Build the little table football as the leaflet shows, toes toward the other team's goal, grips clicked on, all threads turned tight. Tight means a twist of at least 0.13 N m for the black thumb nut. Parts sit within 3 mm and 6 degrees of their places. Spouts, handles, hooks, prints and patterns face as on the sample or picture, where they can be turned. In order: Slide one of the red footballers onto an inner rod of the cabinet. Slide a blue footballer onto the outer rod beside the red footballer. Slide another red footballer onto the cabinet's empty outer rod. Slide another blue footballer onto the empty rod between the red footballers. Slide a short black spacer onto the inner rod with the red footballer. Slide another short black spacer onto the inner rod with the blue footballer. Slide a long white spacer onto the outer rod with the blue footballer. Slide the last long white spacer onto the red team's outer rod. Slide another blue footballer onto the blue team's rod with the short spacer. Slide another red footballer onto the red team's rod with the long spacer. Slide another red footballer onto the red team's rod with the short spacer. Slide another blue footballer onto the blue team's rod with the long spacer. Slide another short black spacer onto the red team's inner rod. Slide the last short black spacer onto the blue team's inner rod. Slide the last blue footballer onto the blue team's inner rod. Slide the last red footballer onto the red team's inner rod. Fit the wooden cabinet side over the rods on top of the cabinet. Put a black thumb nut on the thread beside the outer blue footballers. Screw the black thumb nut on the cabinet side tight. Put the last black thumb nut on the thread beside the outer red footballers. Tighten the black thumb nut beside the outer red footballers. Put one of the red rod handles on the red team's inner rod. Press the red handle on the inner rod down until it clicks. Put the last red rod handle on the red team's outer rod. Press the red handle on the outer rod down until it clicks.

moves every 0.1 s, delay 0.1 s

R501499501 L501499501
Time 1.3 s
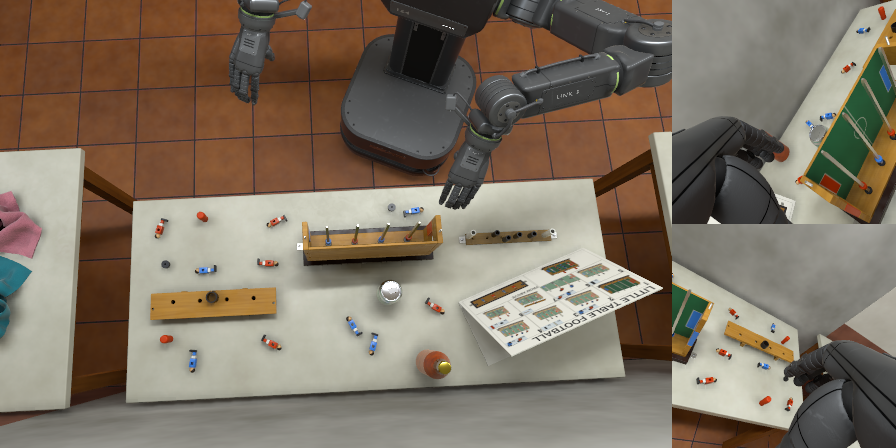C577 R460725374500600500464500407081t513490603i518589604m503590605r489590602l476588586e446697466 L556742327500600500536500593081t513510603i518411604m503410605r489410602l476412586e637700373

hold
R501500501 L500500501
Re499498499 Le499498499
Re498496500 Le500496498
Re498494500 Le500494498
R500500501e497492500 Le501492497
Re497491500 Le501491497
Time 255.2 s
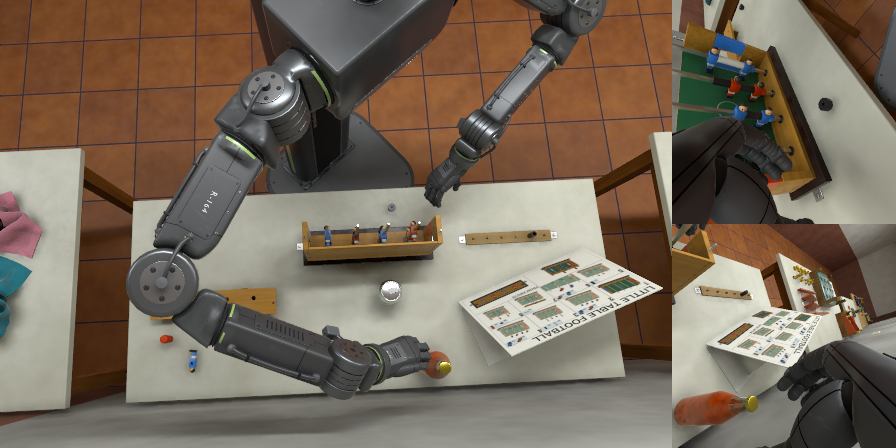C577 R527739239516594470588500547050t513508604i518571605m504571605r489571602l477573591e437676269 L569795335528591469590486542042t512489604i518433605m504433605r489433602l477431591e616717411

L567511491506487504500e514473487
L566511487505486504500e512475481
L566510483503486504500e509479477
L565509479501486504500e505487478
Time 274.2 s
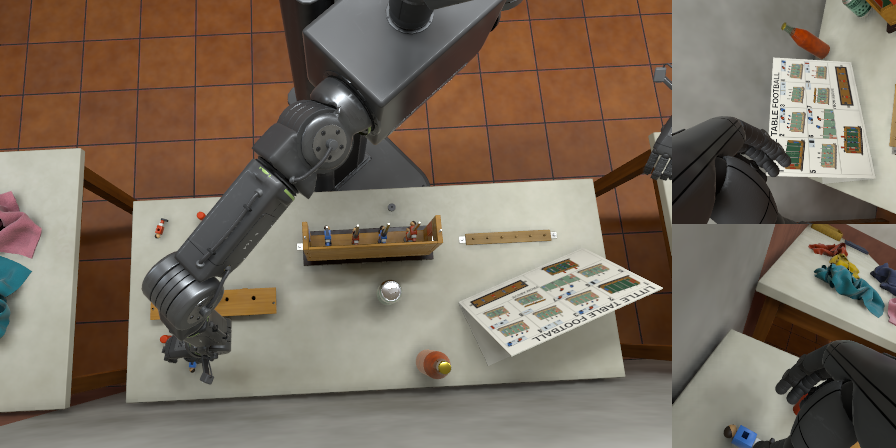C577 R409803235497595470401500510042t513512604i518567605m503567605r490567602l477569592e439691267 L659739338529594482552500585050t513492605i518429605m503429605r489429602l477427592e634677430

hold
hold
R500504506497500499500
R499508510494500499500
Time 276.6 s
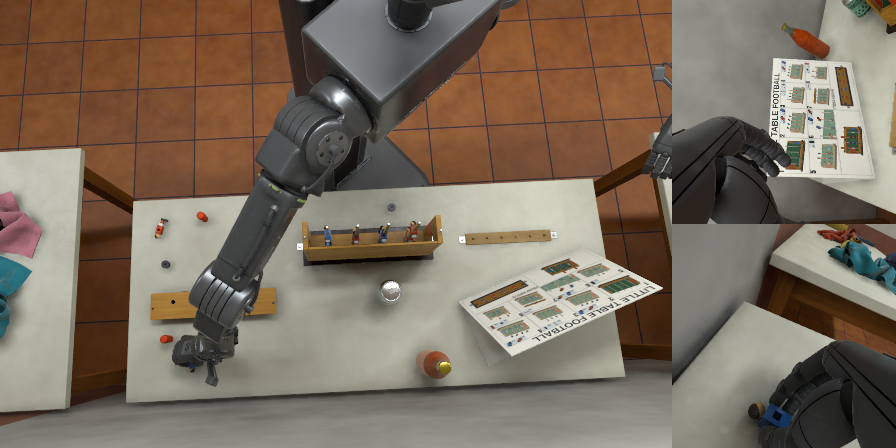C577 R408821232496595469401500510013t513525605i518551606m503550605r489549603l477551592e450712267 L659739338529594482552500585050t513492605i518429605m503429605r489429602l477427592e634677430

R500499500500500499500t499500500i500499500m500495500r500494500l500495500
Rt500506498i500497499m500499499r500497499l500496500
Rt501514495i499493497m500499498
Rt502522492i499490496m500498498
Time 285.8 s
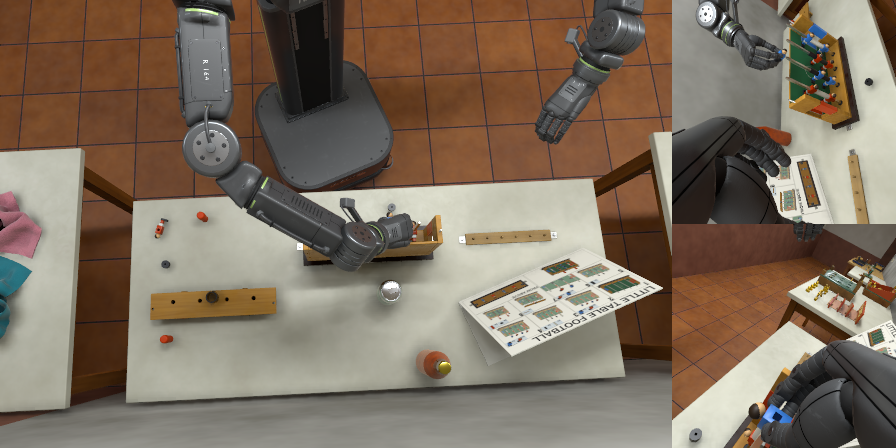C577 R527760309498596530598496519009t512527604i518549606m504548605r489544602l476545591e445699327 L608739356521594473578500563050t513492605i518429605m503429605r489429602l477427592e616677451

R498500501
R497502501501500501500
R497504501
R497505501
R498505501
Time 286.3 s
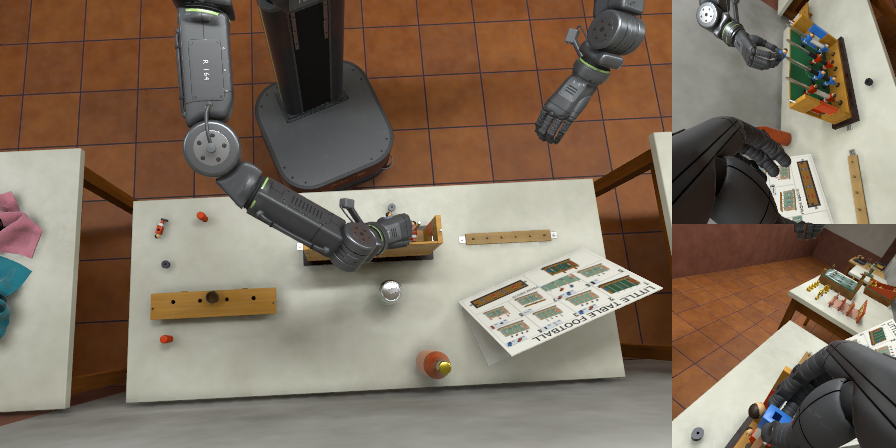C577 R526761309497595530598497519009t512527604i518549606m504548605r489544602l476545591e445700327 L608739356521594473578500563050t513492605i518429605m503429605r489429602l477427592e616677451

R498505501
R499505501
R499505501
R499505500
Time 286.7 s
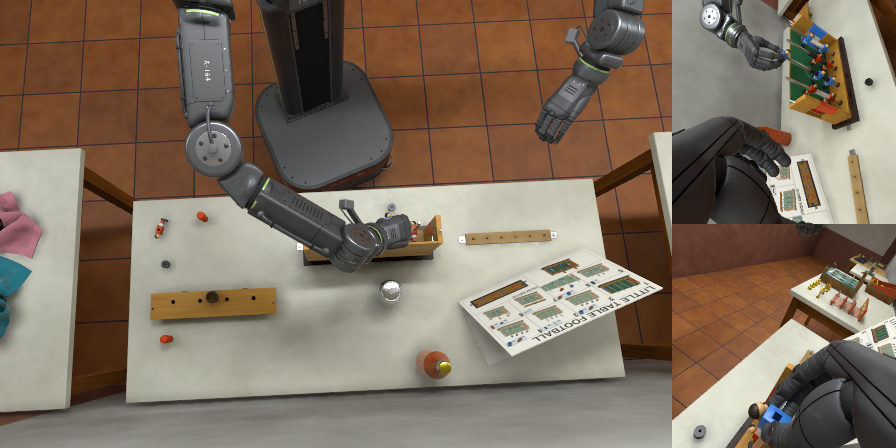C577 R526763309497595531598497519009t512527604i518549606m504548605r489544602l476545591e445701327 L608739356521594473578500563050t513492605i518429605m503429605r489429602l477427592e616677451

R498505501
R498505501
hold
Rt501518494i499489496m500496499r501496498
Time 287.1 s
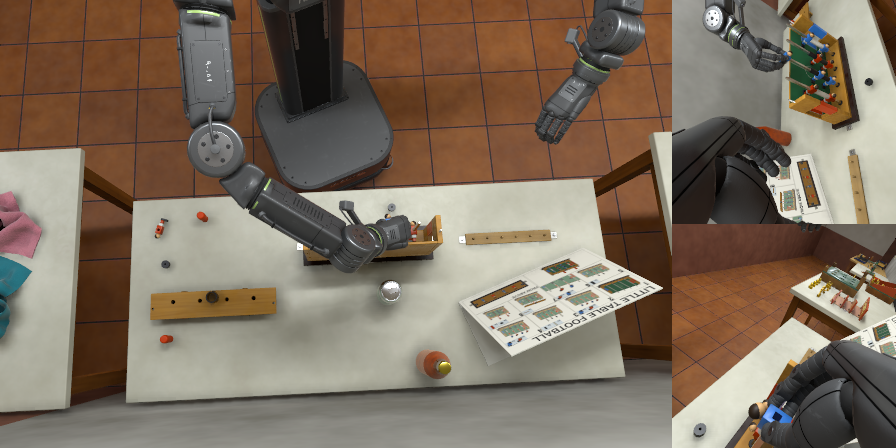C577 R526765309497595530598497519009t512527604i518549606m504548605r489544602l476545591e446702328 L608739355521594473578500563050t513492605i518429605m503429605r489429602l477427592e616677451

hold
hold
R499503502495501499500
R498506503490501498500t500515495i499491497m500497499r500497499
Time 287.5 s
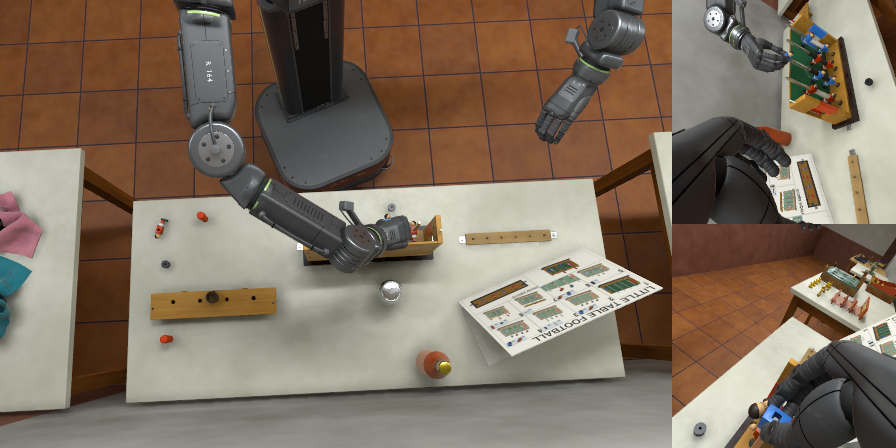C577 R526765309497595530598497519009t513527605i518549606m503548605r489544602l476545591e446702328 L608739356521594473578500563050t513492605i518429605m503429605r489429602l477427592e616677451

R498507503484501498500t500514496i499492497
R498506504480501497500t500513496m500498499e483489497
R498506504477501497500t500512496r501498499
R498507504476502497500i500493498
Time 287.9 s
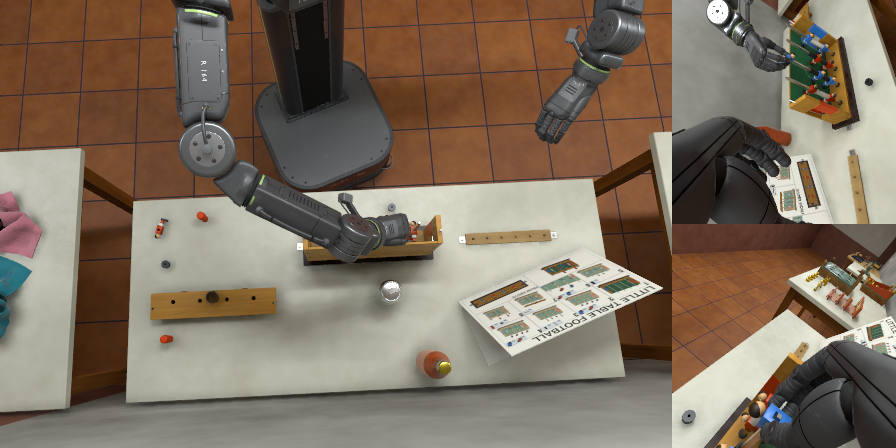C577 R526768309500599513598498518010t513527605i518549606m503549606r489544602l476545591e440699327 L608739356521594473578500563050t513492605i518429605m503429605r489429602l477427592e616677451

R498507504477502497500t500511497
R498507504477501497500t499510497
R498506505477501497500
R498507506477500496500
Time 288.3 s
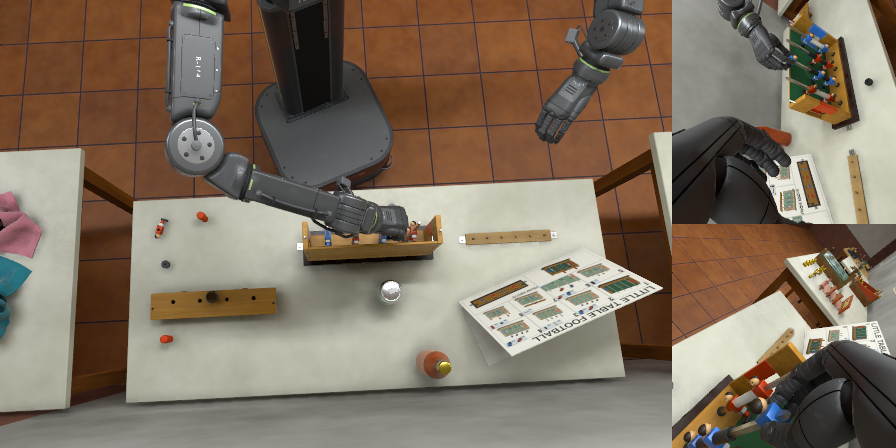C577 R526770309503599486599500516010t513527604i518550606m503549606r489544602l477545591e437694326 L608739356521594473578500563050t513492605i518429605m503429605r489429602l477427592e616677451

R498507506477500496500
R498507506477501496500t500509497
R498507505476502496500
R498507503476502497500t502510497
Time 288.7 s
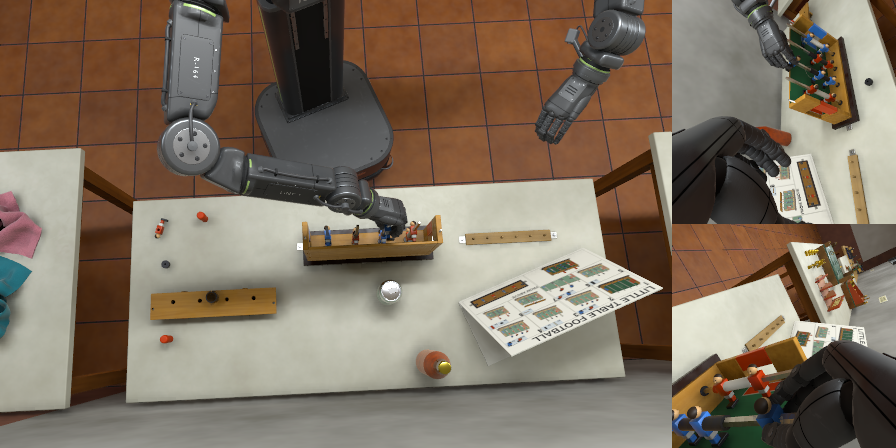C577 R526772310507592461599500516010t511527604i518550606m503549606r490543602l477545591e433701328 L608739355521594473578500563050t513492605i518429605m503429605r489429602l477427592e616677451

R498507503476502497500
R498508502476502497500
R498509502476502497500e495534518
R498511502477502497500e498532518
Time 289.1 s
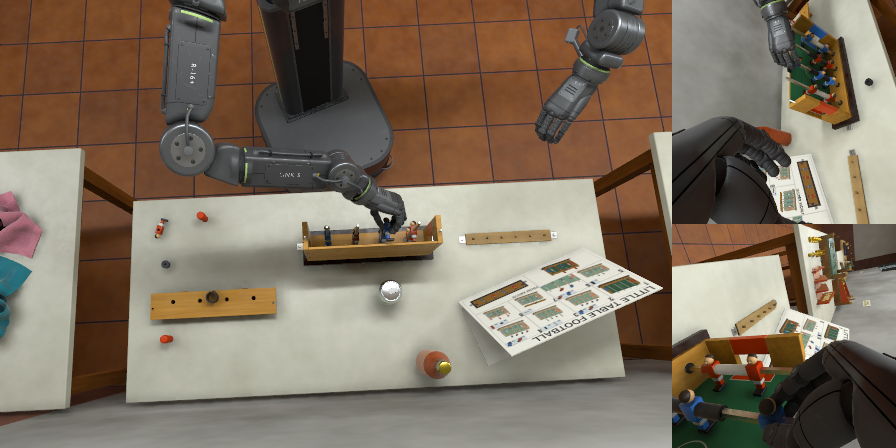C577 R526774311509578438599500514010t511527604i518550606m503550606r490542601l477545591e430713334 L608739356521594473578500563050t513492605i518429605m503429605r489429602l477427592e616677451

R498519502482501498500e502530517
R498528501489501498500e504527516
R498528500
R498521500t503510498m500496498
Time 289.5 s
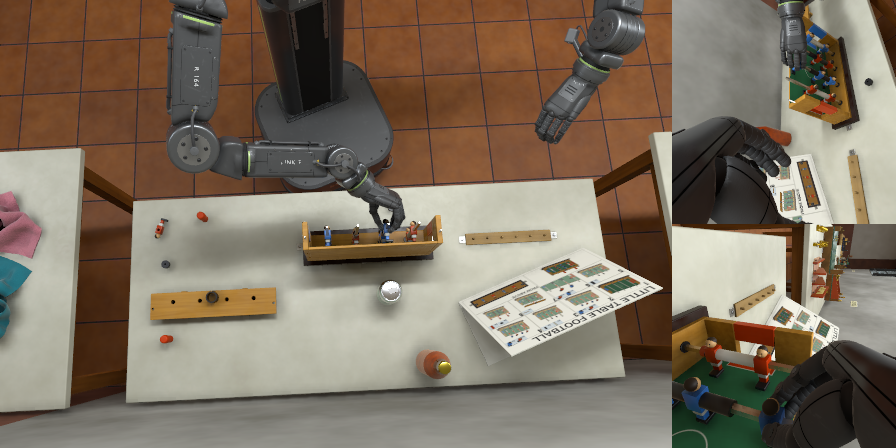C577 R526779311510566425599500513010t511527604i518549606m503550606r490542601l477545591e430720338 L608739356521594473578500563050t513492605i518429605m503429605r489429602l477427592e616677451

R498511500
hold
hold
hold
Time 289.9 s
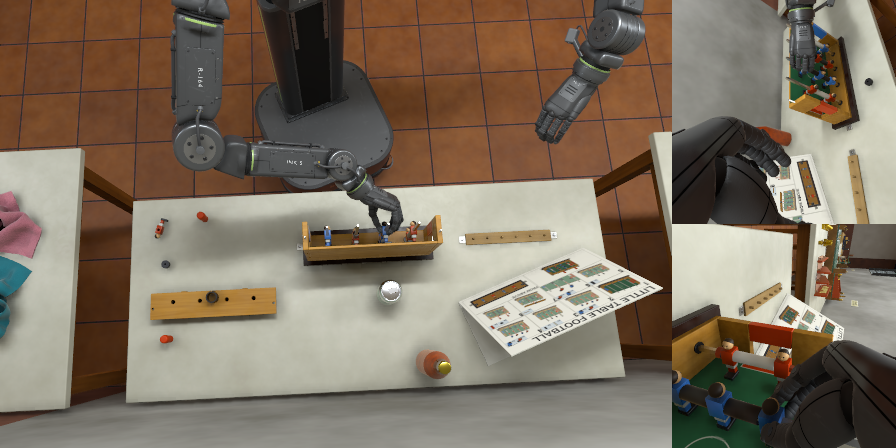C577 R526784311510565424599500513010t512527605i518549606m503549606r490542601l477545591e431723340 L608739356521594473578500563050t513492605i518429605m503429605r489429602l477427592e616677451

R499500500501500501500t502507498i499495498m501497499
R499500499502500501500t501502499i500498499m500499499
Rt500499500i500501500m500501500r500501500l500501500
Rt500499500i500501500r500502500l500502500
Rt500498500i500502500m500502500r500503500l500503500
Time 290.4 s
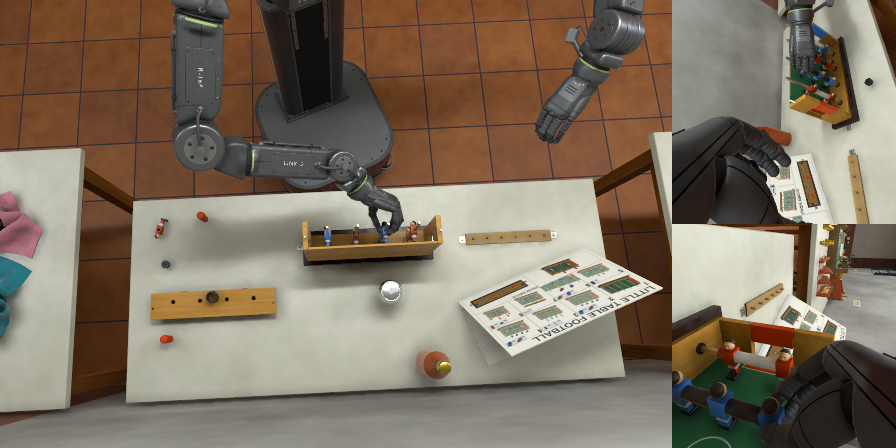C577 R526785311509566425599500513012t512526605i518550606m503550606r490542601l477545591e431723339 L608739356521594473578500563050t513492605i518429605m503429605r489429602l477427592e616677451

R498498502t500498500i500502500m500503500r500503500l500503500
R498495507499500499500t500495500i500506500m500506500r500507500l500506500
R498490514498500499500t500491500i500510500m500510500r500513500l498514501
R498484523t500488500i500514500m500513500r500517501l500518501
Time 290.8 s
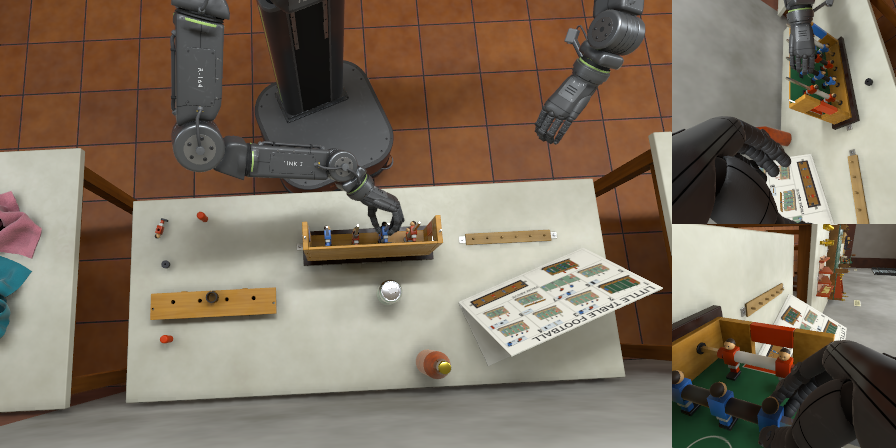C577 R526784312510566425599500513020t512522605i518555606m503555606r490548601l477551591e430723340 L608739355521594473578500563050t513492605i518429605m503429605r489429602l477427592e616677451

R496478530500500500500t500491500i499510500l500514500
R489472534505500500500t500495500r500511500l501509499
R478467533511500501500r500506500
R462465525516499501500
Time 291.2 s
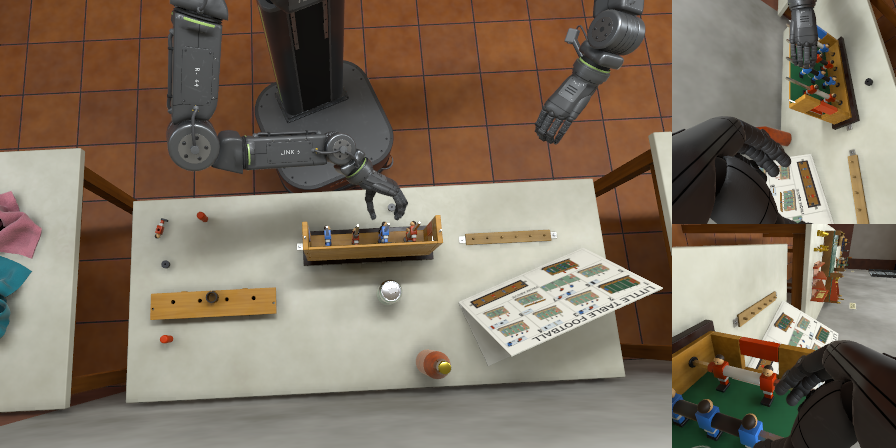C577 R524777321510567426599500513042t512512605i518567606m503566606r490565602l477568592e425721339 L608739356521594473578500563050t513492605i518429605m503429605r489429602l477427592e616677451

R447466515519500501500e449457494
R438469506520504501500
R434473501519509501500
R434476497518514500500
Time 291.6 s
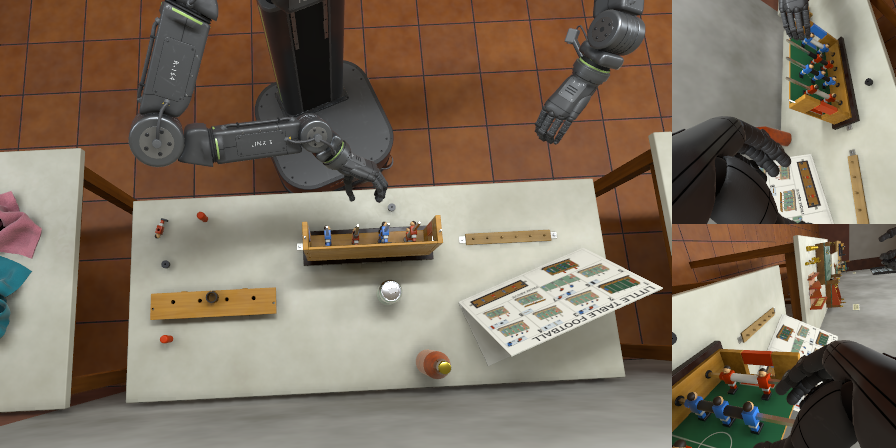C577 R508766326508580441599499511043t512511605i517567606m503566606r490567602l477569592e408707339 L608739355521594473578500563050t513492605i518429605m503429605r489429602l477427592e616677451

R435479495516518500500
R436481493515520499500
R437484492514521498500
R439486491513522498500
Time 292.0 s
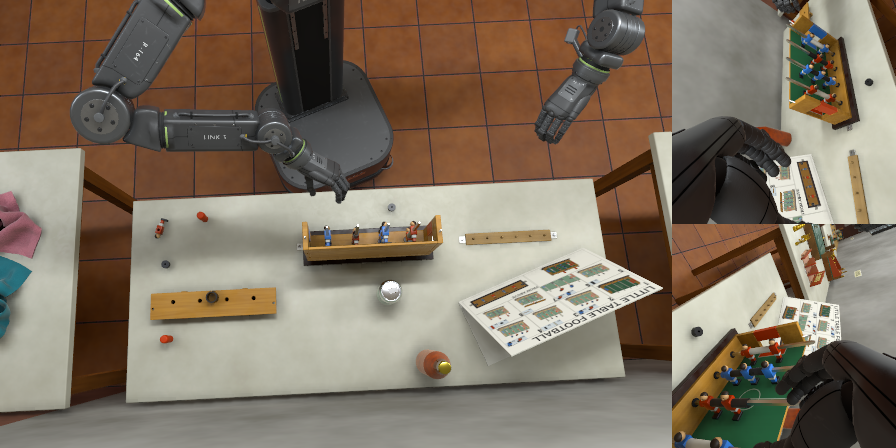C577 R486760325498590456600498492043t512511605i517567606m503566606r490567602l477569592e391696348 L608739356521594473578500563050t513492605i518429605m503429605r489429602l477427592e616677451

R441487491512522497500
R443489491511522497500
R444490491510522496500
R445492491509523496500
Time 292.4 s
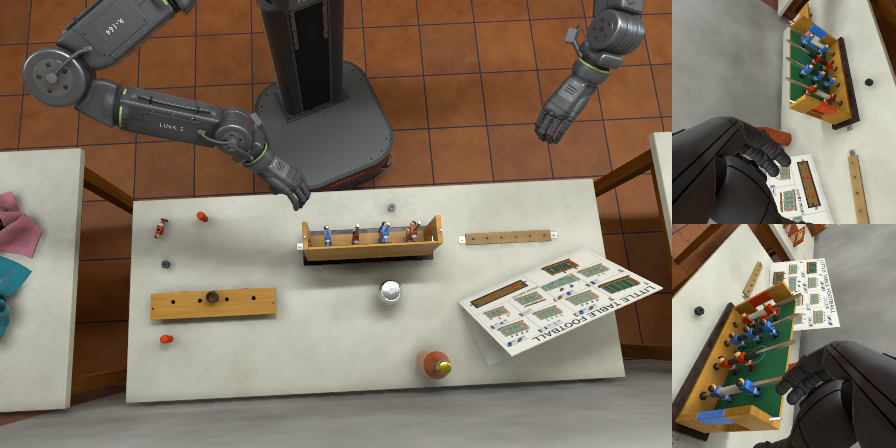C577 R467756323493595470594497467043t512511605i517567606m503566606r490567602l477569592e379686359 L608739355521594473578500563050t513492605i518429605m503429605r489429602l477427592e616677451

R447494491509523495500
R449495491508523495500
R450496491507523495500
R451496491506523495500
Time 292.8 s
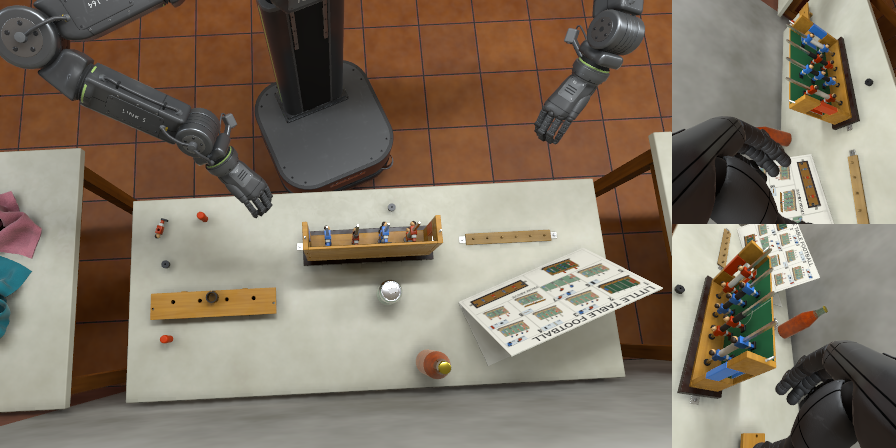C577 R449754320492598482582496444043t512511605i517567606m503566606r490567602l477569592e372677371 L608739355521594473578500563050t513492605i518429605m503429605r489429602l477427592e616677451

R452498491506523495500e490486527
R454499492505523495500
R456500492505524495500
R457501493504524495500
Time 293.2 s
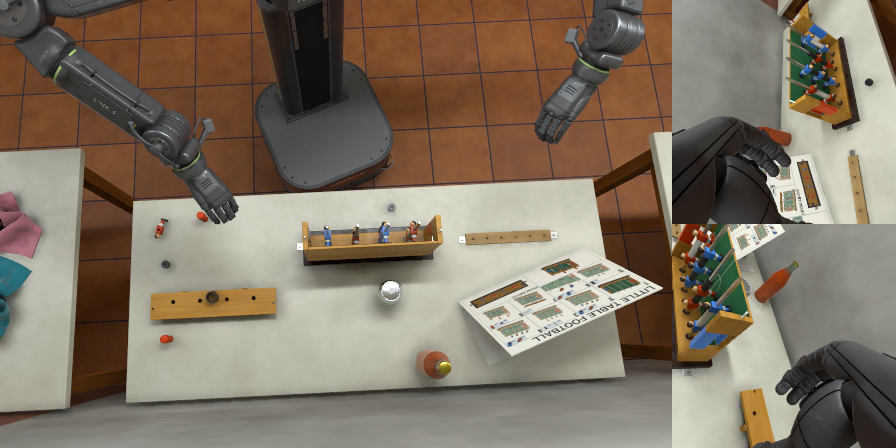C577 R434754317495599491565496424043t512511605i517567606m503566606r490567602l477569592e370673379 L608739355521594473578500563050t513492605i518429605m503429605r489429602l477427592e616677451

R458501493503524495500
R460502494503524495500
R461503494502524495500
R463505494502524495500
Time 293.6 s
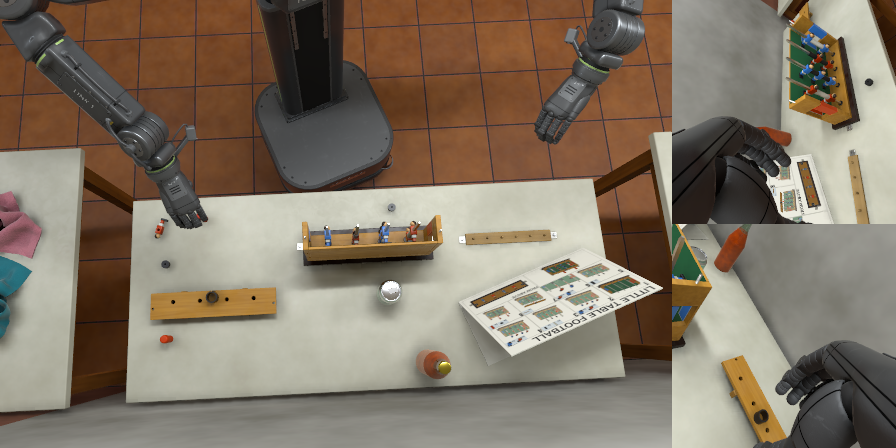C577 R420754315499600496541497409043t512511605i517567606m503566606r490567602l477569592e368671385 L608739355521594473578500563050t513492605i518429605m503429605r489429602l477427592e616677451

R464506494501524495500
R466506495501524495500
R467507496500524496500
R468508496500524497500
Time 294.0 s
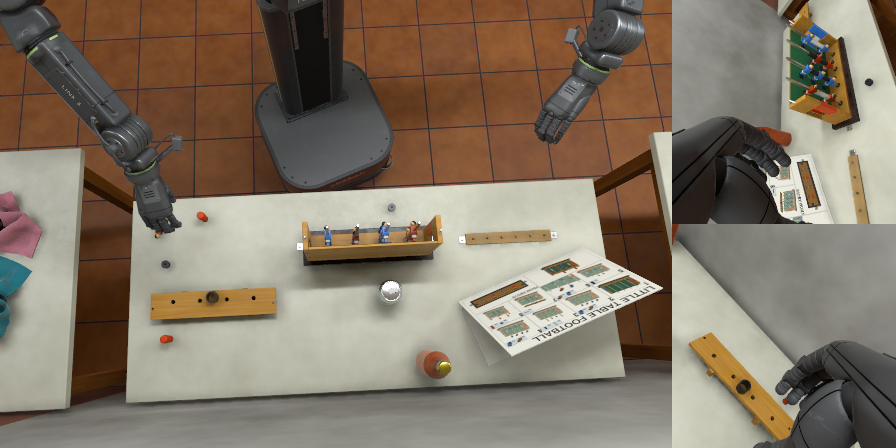C577 R409756312504600497514497401043t512511605i517567606m503566606r490567602l477569592e368672388 L608739355521594473578500563050t513492605i518429605m503429605r489429602l477427592e616677451

R470509496500525497500
R471510497500525497500e498511505
R473510497499525497500
R474511497499524498500
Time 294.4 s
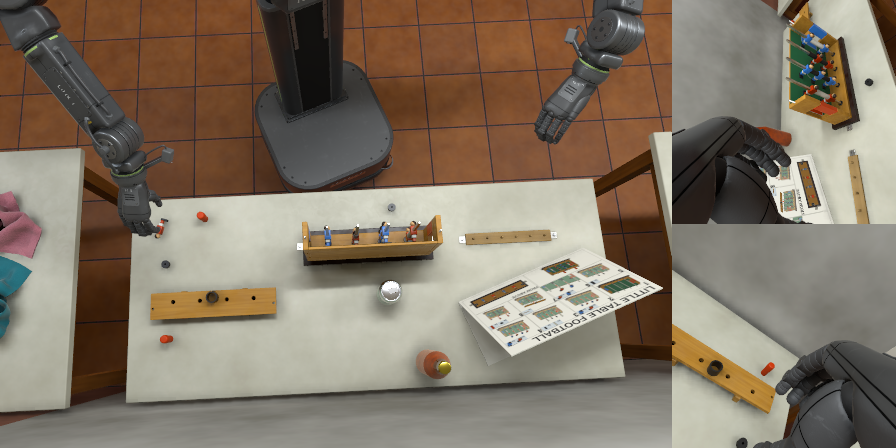C577 R400759311507600496489497401043t512511605i517567606m503566606r490567602l477569592e367674389 L608739355521594473578500563050t513492605i518429605m503429605r489429602l477427592e616677451

R476512498499524498500
R477514498500524499500
R479514499500525499500
R481515499500525500500
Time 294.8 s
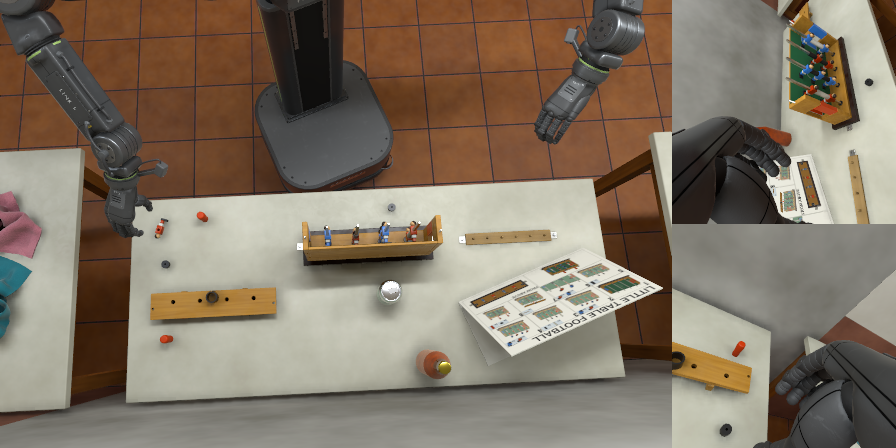C577 R391764310508599493459497409043t512511605i517567606m503566606r490567602l477569592e367678388 L608739355521594473578500563050t513492605i518429605m503429605r489429602l477427592e616677451

R482516499499525500500
R483517499500524500500
R484518500500524500500
R486519501501524501500
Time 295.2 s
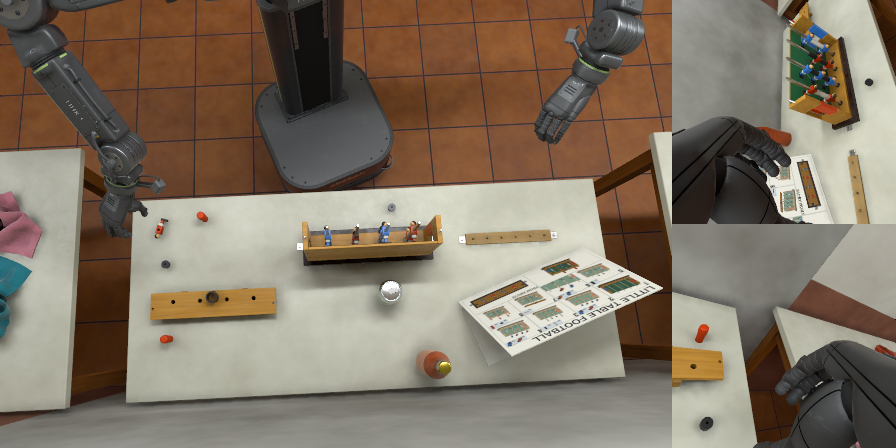C577 R385770309507599491435497424043t512511605i517567606m503566606r490567602l477569592e369680382 L608739355521594473578500563050t513492605i518429605m503429605r489429602l477427592e616677451

R488519501501525501500
R490521501502525502500
R490522501502525502500
R492523502503524502500
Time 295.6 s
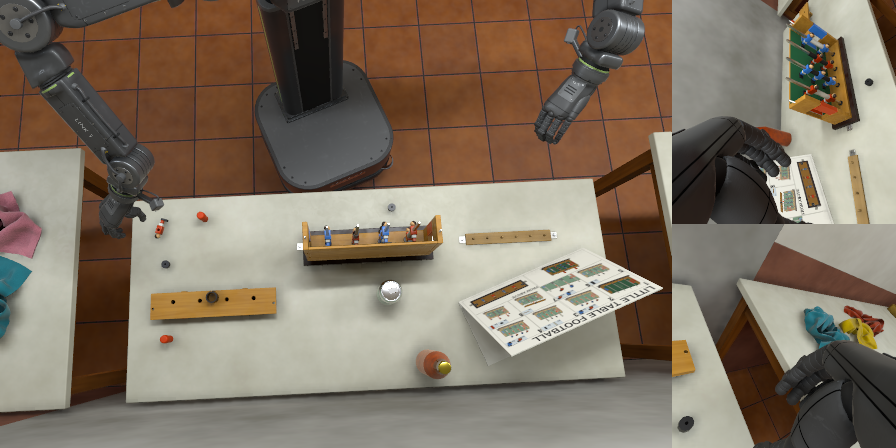C577 R381776309503600491416498445043t512511605i517567606m503566606r490567602l477569592e372682372 L608739355521594473578500563050t513492605i518429605m503429605r489429602l477427592e616677451

R493524503504524502500
R495525503506524502500e520511466
R496526503507524502500e521516468
R498527503508523501500
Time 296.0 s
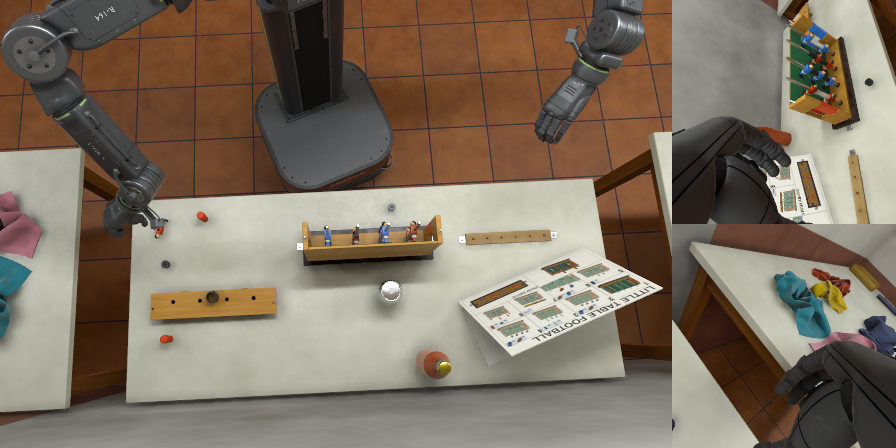C577 R378785310499600496405498470043t512511605i517567606m503566606r490567602l477569592e378685361 L608739355521594473578500563050t513492605i518429605m503429605r489429602l477427592e616677451

R499529504508523501500
R501530504509523500500
R501532505510522500500
R502533505511522499500
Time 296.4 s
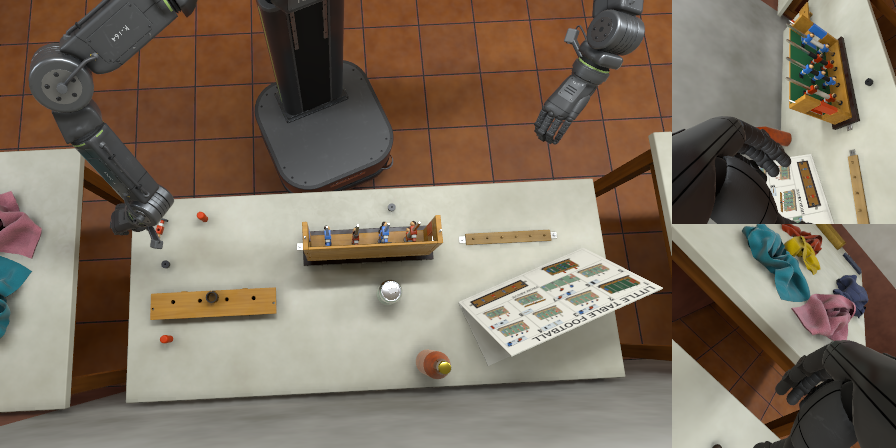C577 R378793311498600504400499493043t512511605i517567606m503566606r490567602l477569592e384690354 L608739355521594473578500563050t513492605i518429605m503429605r489429602l477427592e616677451

R502534506511521499500
R502529506509518498500
R502523505507513498500
R501514503504507498500
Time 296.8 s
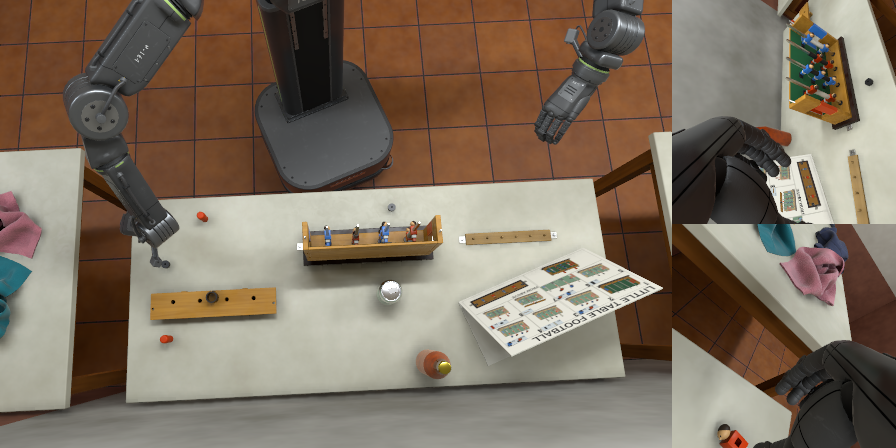C577 R378804313502599517402499517043t512511605i517567606m503567606r490567602l477569592e394701346 L608739355521594473578500563050t513492605i518429605m503429605r489429602l477427592e616677451

R501506502502503499500
hold
hold
hold
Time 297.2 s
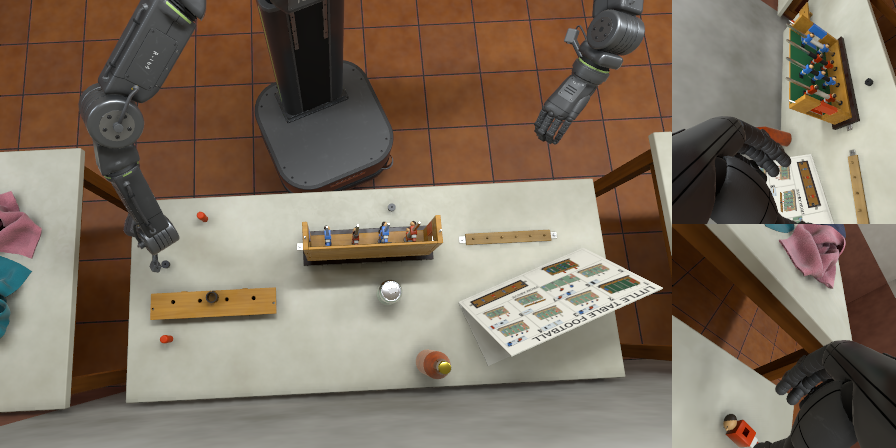C577 R379808314505598520403500524043t512511605i517567606m503567606r490567602l477569592e397705345 L608739355521594473578500563050t513492605i518429605m503429605r489429602l477427592e616677451

hold
hold
R500499500
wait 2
R501509502t501506500i500494500m500494500r500495500l500494500
R502520504
R502529506t500506500i500494500m500494500r500495500l500494500
